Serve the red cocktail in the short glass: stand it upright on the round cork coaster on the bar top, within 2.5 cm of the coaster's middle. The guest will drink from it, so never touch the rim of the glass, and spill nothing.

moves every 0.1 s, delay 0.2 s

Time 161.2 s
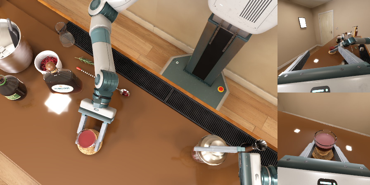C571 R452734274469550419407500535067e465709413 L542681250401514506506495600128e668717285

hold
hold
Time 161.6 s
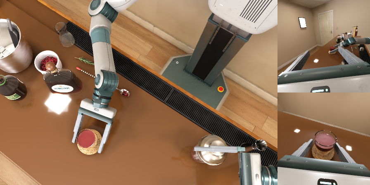C571 R452734274469550419407500535097e465709413 L542681250401514506506495600128e668717285

R505489515500500500517
R510480527
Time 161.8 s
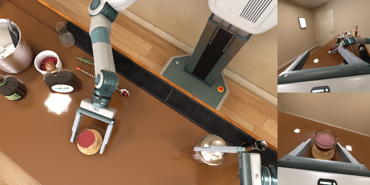C571 R452734275469550419406500535111e465709414 L542681250401514506506495600128e668717285

R513471536
R516464541
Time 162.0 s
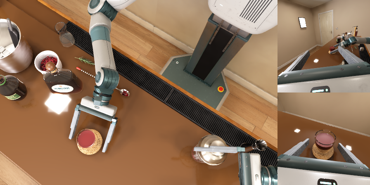C571 R453731278469550419407500535128e464708417 L542681249401514506506495600128e668717285

R516460542e486483527
R515457538e486480523
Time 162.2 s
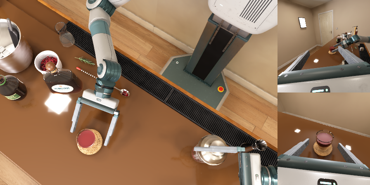C571 R455727284469550419407500536128e463708420 L542681250401513506506495600128e668717285

R513458533e486479520
R510466525
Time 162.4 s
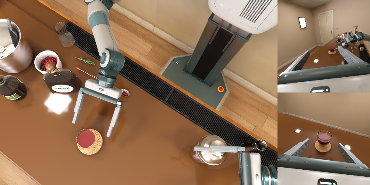C571 R459718292469550419407500536128e459703427 L542681250401513506506495600128e668717285

R507475518
R504485509
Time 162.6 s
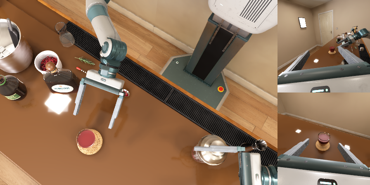C571 R461711297469550419407500536128e457700430 L542681250401514506506495600128e668717285

hold
hold
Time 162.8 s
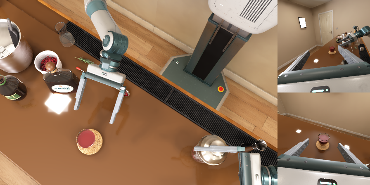C571 R461708299469550419407500536128e456698431 L542681250401514506506495600128e668717285

hold
hold
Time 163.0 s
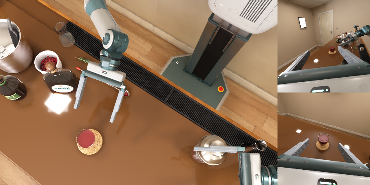C571 R461708299469550419407500536128e456698431 L542681250401514506506495600128e668717285

hold
hold
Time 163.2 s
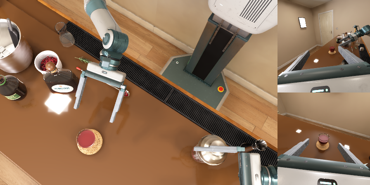C571 R461708299469550419407500536128e456698431 L542681250401514506506495600128e668717285

hold
hold
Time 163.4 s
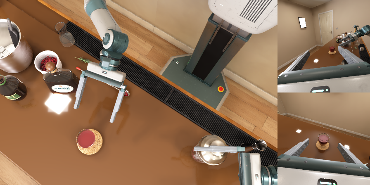C571 R461708299469550419407500535128e456698431 L542681250401514506506495600128e668717285

hold
hold
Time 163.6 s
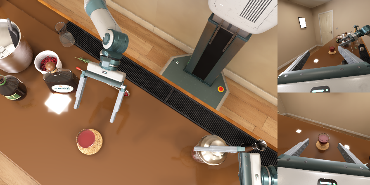C571 R461708299469550419407500535128e456698431 L542681250401514506506495600128e668717285

hold
hold
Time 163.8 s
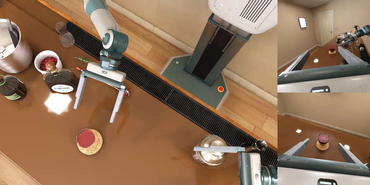C571 R461708299469550419407500535128e456698431 L542681250401514506506495600128e668717285

hold
hold
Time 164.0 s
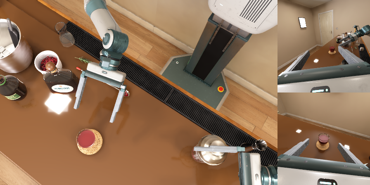C571 R461708299469550419407500535128e456698431 L542681250401514506506495600128e668717285

hold
hold
